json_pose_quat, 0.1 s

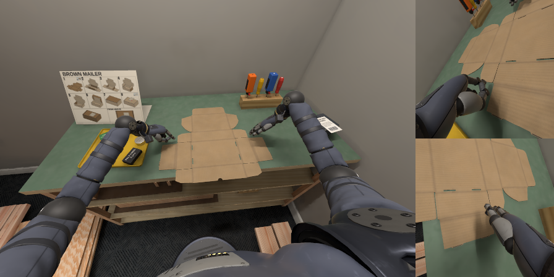R 507 -432 945, -34 -25 -91, 72 55 -42, 30, tips 56 104 74, 27 143 97, 4 153 102, -18 145 97, -39 118 91. L 623 100 920, 0 0 -100, -61 79 0, 0, tips 33 -78 94, 28 -106 124, 6 -40 64, -10 -38 59, -22 -38 55. Base. Head -13 49. Camera 126 -18 1474, 64 -15 -75, -23 -97 0
{"right": {"position": [0.507, -0.432, 0.945], "rotation": [0.098, -0.432, -0.876, 0.191], "gripper": 0.030, "thumb": [0.056, 0.104, 0.074], "index": [0.027, 0.143, 0.097], "middle": [0.004, 0.153, 0.102], "ring": [-0.018, 0.145, 0.097], "little": [-0.039, 0.118, 0.091]}, "left": {"position": [0.623, 0.100, 0.920], "rotation": [0.000, -0.322, 0.947, -0.001], "gripper": 0.000, "thumb": [0.033, -0.078, 0.094], "index": [0.028, -0.106, 0.124], "middle": [0.006, -0.040, 0.064], "ring": [-0.010, -0.038, 0.059], "little": [-0.022, -0.038, 0.055]}, "base": [0.000, 0.000, 0.000], "head": [-0.233, 0.849]}

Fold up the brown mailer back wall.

{"right": {"position": [0.507, -0.432, 0.924], "ring": [-0.017, 0.145, 0.098], "little": [-0.040, 0.123, 0.085]}, "left": {"position": [0.623, 0.100, 0.899], "index": [0.029, -0.110, 0.122], "little": [-0.022, -0.038, 0.054]}, "head": [-0.232, 0.849]}
